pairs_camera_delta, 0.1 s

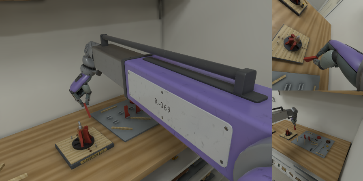R -221 54 843, 19 83 53, -92 34 -21, 0, tips 15 42 122, 17 59 122, 7 33 70, -8 29 64, -17 31 56. Base. Camera 498, -7 -93 -37

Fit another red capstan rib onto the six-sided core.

position x=-31 y=+11 z=-47 rotation rx=-3.4 ry=-15.9 rz=-10.7 thumb thumb_x=+5 thumb_y=+33 thumb_z=-20 index index_x=+5 index_y=-31 index_z=-14 middle middle_x=+0 middle_y=+0 middle_z=+0 ring ring_x=+0 ring_y=+0 ring_z=-1 little little_x=+1 little_y=+0 little_z=+1 | base forward=+0 left=+0 turn_left=+0.0
